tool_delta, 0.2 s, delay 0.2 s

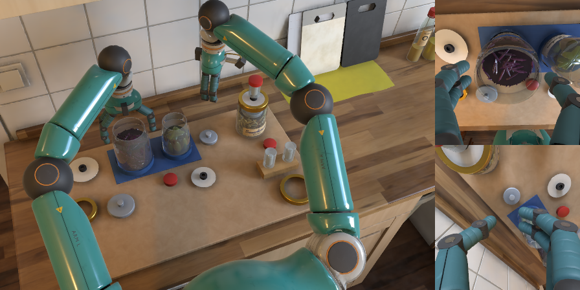R 5 821 866, 0 100 0, -24 0 -97, 31, tips 0 -24 145, 12 23 146, -12 23 146. L -215 877 766, 0 100 0, 96 0 29, 106, tips 0 63 146, 12 -60 147, -12 -61 147. Base. Camera 1021, 2 77 64, 100 -2 0

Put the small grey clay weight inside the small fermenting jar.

R496506559498500492501t500500500i500501500m500501500 L488495463500500500472t500486500i500516500m500517500 B500500500
